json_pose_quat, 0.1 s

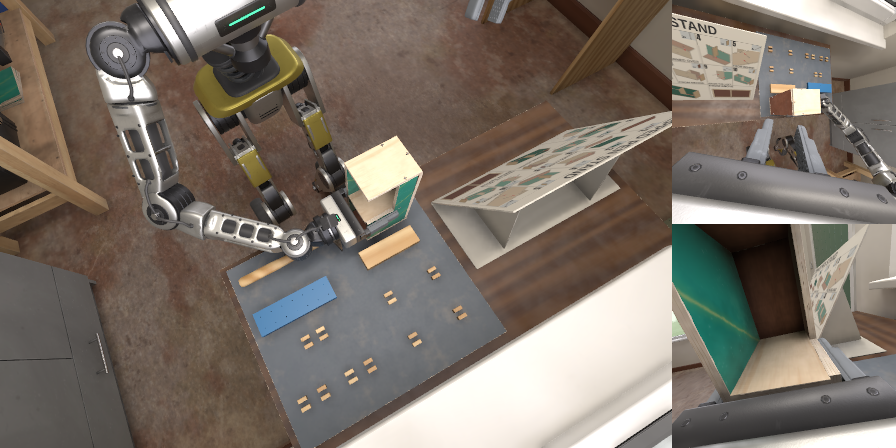R 458 62 113, 8 100 2, 100 -8 0, 87. L 422 243 446, 30 -44 -85, -35 -87 34, 30. Base. Camera 686 -160 806, -32 15 -94, 56 83 -6
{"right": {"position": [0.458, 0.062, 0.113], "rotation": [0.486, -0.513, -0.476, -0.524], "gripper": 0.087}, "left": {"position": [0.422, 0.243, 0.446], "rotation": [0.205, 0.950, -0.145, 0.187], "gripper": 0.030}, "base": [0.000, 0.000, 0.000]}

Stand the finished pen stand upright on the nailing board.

{"right": {"position": [0.457, 0.052, 0.146], "rotation": [0.470, -0.528, -0.491, -0.509], "gripper": 0.047}}
